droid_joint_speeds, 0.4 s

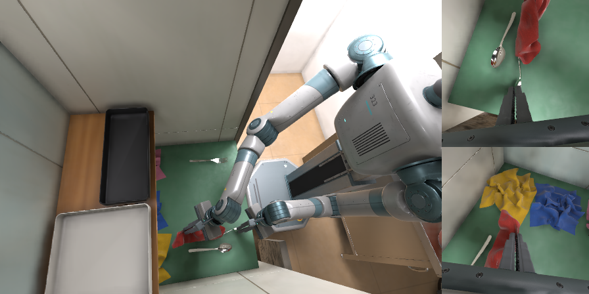R joints 49 -14 -62 60 11 -73 49, 715 211 900, 55 13 -83, 24 -97 0, 4. L joints -5 -6 -2 122 -14 -94 16, 482 235 824, 38 14 -91, 34 -94 0, 5. Torso joints 847. Base. Camera 696 257 1850, -16 -38 -91, -98 13 12

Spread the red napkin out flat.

[0.06, 0.02, -0.02, 0.01, 0.07, -0.02, 0.00, 0.96, 0.00, 0.00, 0.00, 0.01, 0.00, -0.01, 0.00, 0.99, -0.003, 0.000, 0.000, 0.000]
